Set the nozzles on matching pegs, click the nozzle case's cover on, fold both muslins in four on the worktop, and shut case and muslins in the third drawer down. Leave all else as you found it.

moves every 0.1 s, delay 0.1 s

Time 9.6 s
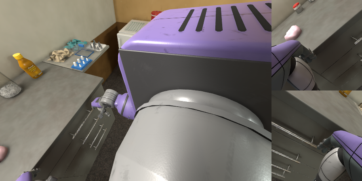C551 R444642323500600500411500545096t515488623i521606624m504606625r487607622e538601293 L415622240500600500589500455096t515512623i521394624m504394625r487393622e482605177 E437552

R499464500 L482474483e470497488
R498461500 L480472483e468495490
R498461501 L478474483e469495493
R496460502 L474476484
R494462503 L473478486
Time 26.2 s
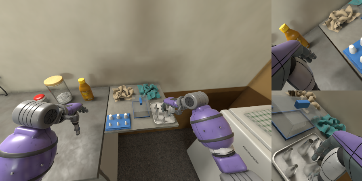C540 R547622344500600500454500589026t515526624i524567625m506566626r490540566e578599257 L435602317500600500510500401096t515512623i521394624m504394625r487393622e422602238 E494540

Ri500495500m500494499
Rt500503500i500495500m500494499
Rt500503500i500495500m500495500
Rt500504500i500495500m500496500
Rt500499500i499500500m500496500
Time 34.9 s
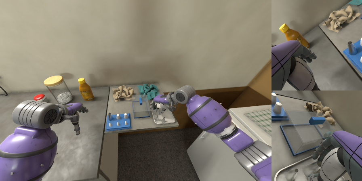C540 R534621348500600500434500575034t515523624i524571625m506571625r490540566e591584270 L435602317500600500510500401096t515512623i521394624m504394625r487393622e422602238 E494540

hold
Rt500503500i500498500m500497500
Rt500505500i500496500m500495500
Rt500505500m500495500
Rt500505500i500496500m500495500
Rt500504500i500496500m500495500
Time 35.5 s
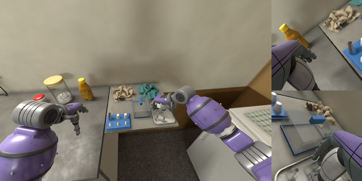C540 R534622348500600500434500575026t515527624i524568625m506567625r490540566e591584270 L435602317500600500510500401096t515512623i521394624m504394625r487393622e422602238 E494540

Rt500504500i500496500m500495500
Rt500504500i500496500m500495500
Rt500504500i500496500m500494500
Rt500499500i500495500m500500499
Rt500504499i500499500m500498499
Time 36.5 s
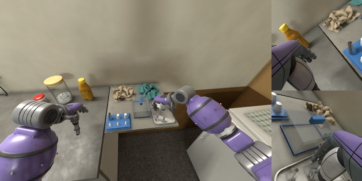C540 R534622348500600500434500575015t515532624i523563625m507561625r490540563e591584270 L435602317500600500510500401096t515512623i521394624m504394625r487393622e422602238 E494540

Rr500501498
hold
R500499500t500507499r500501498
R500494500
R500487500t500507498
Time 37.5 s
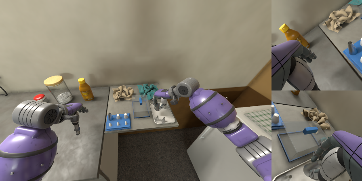C540 R533609347500600500434500575015t515532624i524562625m506560626r490542559e593581273 L435602317500600500510500401096t515512623i521394624m504394625r487393622e422602238 E494540

R478484472
R468493477499501500500t500508498i499497499
R460496487m500495498
R456499494500502500500r500500499
R454500496500502500500t499508498
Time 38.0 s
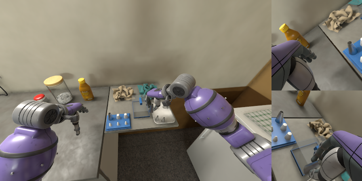C540 R519601337500600500435500576015t515532624i523562625m506560625r490542558e588582276 L435602317500600500510500401096t515512623i521394624m504394625r487393622e422602238 E494540

R453500496500502500500
R453500497500502500500
R454501500
R455502502
R455503504
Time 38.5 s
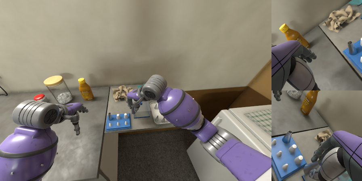C540 R492601336500600500438500578015t515532624i523562625m506560625r490542557e564586286 L435602317500600500510500401096t515512623i521394624m504394625r487393622e422602238 E494540

R457506506
R465515505
R477523504
R489523501
R497517500
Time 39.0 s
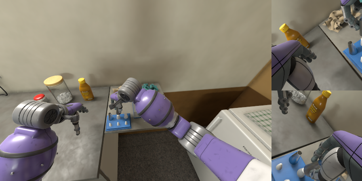C540 R475607338500600499438501578015t515532624i523562625m506560625r490542557e552587287 L435602317500600500510500401096t515512623i521394624m504394625r487393622e423602238 E494540

R500514500
R501514500
R501512500
R500510500
R500507500
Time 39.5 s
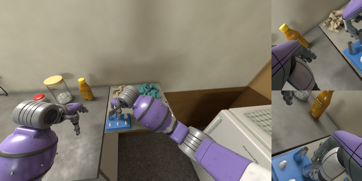C540 R474616338500600500438500578015t515532624i523562625m506560625r490542557e552589284 L435602317500600500510500401096t515512623i521394624m504394625r487393622e422602238 E494540

R500505500t500506499i500498500m500497499
Rt500502500i500499500m500499500
R500501500t500499500i500501500m500501500
Rt500499500m500501500
Rt500498500i500502500m500502500
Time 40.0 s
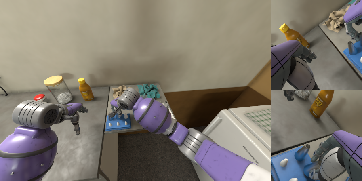C540 R474618338500600500438500578016t514531625i524563625m506561626r490542557e552590284 L435602317500600500510500401096t515512623i521394624m504394625r487393622e422602238 E494540

Rt500498500i500503500m500503500
Rt500494500i500506500m500507500r500499501
Rr500498505
Ri500503500r500498506
Rr500499506
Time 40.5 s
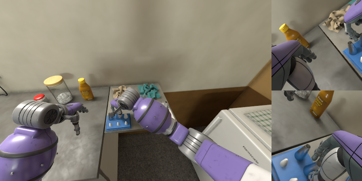C540 R474618338500600500438500578028t514526625i524568625m506568626r490541559e552590284 L435602317500600500510500401096t515512623i521394624m504394625r487393622e422602238 E494540

Rm500501499r500500504
hold
hold
Rr500500501
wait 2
R501482500500501500500
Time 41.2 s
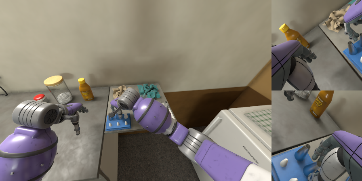C540 R474618338500600500438500578030t514524625i524569625m506570625r490540566e552590284 L435602317500600500510500401096t515512623i521394624m504394625r487393622e422602238 E494540

R502465500500502500500
R508468499500505500500
R515481497500509500500
R521492496500513500500
R523497496500514500500m500499500
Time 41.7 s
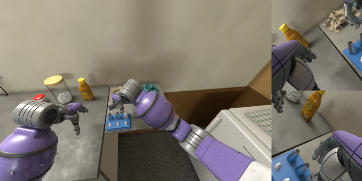C540 R478605337499600500446500584030t514524625i524569625m506570625r490540566e553588286 L435602317500600500510500401096t515512623i521394624m504394625r487393622e423602238 E494540

R524499496500515499500
R523499495500515499500
R523499496500514500500
R524499496500513500500
R530500498500510499500
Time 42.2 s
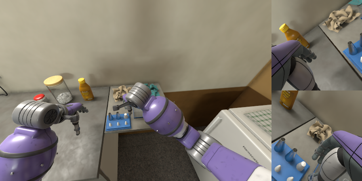C540 R491605335499600501471499596030t514524625i524569625m506569625r490540566e558591282 L435602317500600500510500401096t515512623i521394624m504394625r487393622e422602238 E494540

R537500501499506499500e527499493
R543500503e535496491
R545500504e537495488
R546500504500500500500e538494486
R547501504
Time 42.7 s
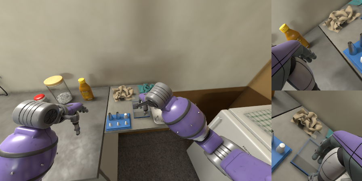C540 R512605336500600500478500598030t514524625i524569625m506569625r490540566e572591277 L435602317501600500510500401096t515512623i521394624m504394625r487393622e422602238 E494540

R544507503
R538515502
R526528501
R514537500
R505534500
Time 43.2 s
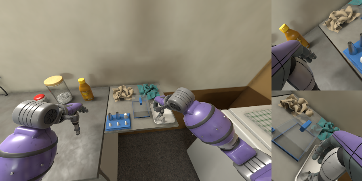C540 R531613337500600500478500598030t514524625i524569625m506569625r490540566e589588266 L435602317500600500510500401096t515512623i521394624m504394625r487393622e422602238 E494540

R501524500
R500515500
R500511499
R500506500
R499504500
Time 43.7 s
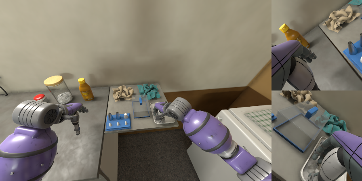C540 R532624337500600500478500598030t514524625i524569625m506569625r490540566e590591261 L435602317500600500510500401096t515512623i521394624m504394625r487393622e422602238 E494540

R499502500
hold
Rt501505499i500498500m500498500
Rt501507499i500496500m500496500
hold
Rt500504500i500496500m500496500
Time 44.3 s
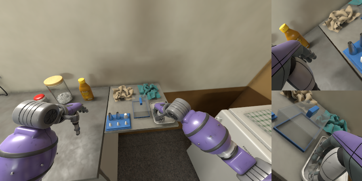C540 R532624337500600500478500598021t515530624i524566625m506565625r490540566e590591260 L435602317500600500510500401096t515512623i521394624m504394625r487393622e422602238 E494540

Ri500496500m500496500
Rt500502500i500496500m500496500
Rt500503500i500496500m500496500
Rt500503500i500496500m500496500
Rt500503500i500496500m500496500
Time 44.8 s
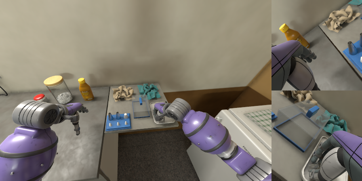C540 R532624337500600500478500598013t515533624i524561625m506560625r490540566e590591260 L435602317500600500510500401096t515512623i521394624m504394625r487393622e422602238 E494540

Rt500504500i500496500m500496500
Rt500501500i500499500m501500500
Rt500505498i499499499m500499499r500500499
Rt501507498i499498499m500498499r500500497
Rt501508498i499496499m500496499
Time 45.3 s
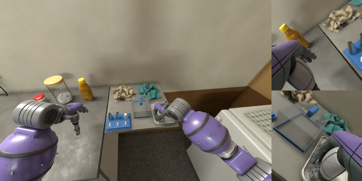C540 R532624337500600500478500598009t515535624i523559625m506559625r490540565e590591260 L435602317500600500510500401096t515512623i521394624m504394625r487393622e422602238 E494540

Rr500500497
Rm500496498r500500497
hold
R500500500r500500497
R500495500
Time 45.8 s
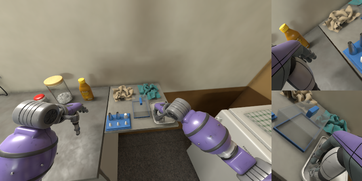C540 R532624337500600500478500598009t515535624i523558626m506558625r490540561e590591260 L435602317500600500510500401096t515512623i521394624m504394625r487393622e422602238 E494540

R500488500
R500477500r500501498
R500468500
R495463500
R487464500
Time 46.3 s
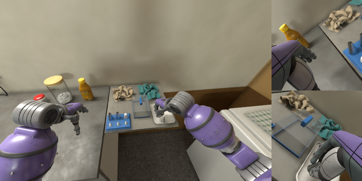C540 R532613337500600500478500598009t515535624i523559626m506558625r490541558e590589264 L435602317500600500510500401096t515512623i521394624m504394625r487393622e422602238 E494540

R474473497
R463486493
R456494489
R455498488
R455500487
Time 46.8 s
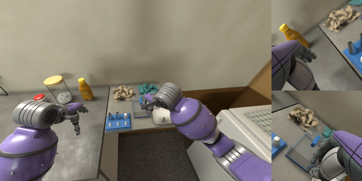C540 R515603333500600500478500598009t515535624i523559626m506558625r490541558e578590274 L435602317500600500510500401096t515512623i521394624m504394625r487393622e423602238 E494540

R454501487e465505511
R454502489e464503511
R456505491
R465516495
R476525499
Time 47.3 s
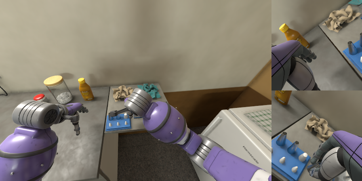C540 R490605327500600500478500598009t515535624i523559626m506558625r490541558e559593279 L435602317500600500510500401096t515512623i521394624m504394625r487393622e423602238 E494540

R488524500
R497518500
R500514500
R501514500
R501512500
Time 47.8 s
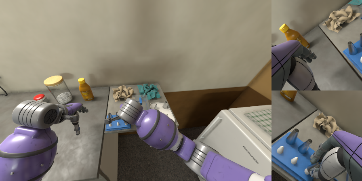C540 R486616327500600500478500598009t515535624i523559626m506558625r490541558e555596276 L435602317500600500510500401096t515512623i521394624m504394625r487393622e422602238 E494540

R501510500
R500507500
R500505500t501505499i500497499m500497499r500501500
R500503500t500502500i500499500m500499500
Rt500499500i500501500m500501500r500499500
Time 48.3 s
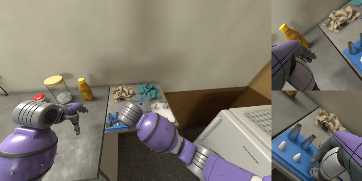C540 R486620327500600500478500598009t515535624i524559626m506558625r490542557e556597274 L435602317500600500510500401096t515512623i521394624m504394625r487393622e422602238 E494540

Rt500499500i500502500m500502500r500499500
Rt500498500i500502500m500502500
Rt500498500i500503500m500503500
Rt500494500i500506500m500506500r500500502
Ri500506500m500506500r500499505
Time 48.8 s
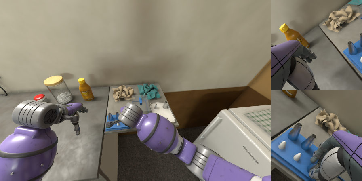C540 R486620327500600500478500598015t515532625i524562626m506561625r490541558e556597274 L435602317500600500510500401096t515512623i521394624m504394625r487393622e422602238 E494540

Rr500499506
Rr500499505
Rr500500504
Rt500499500
hold
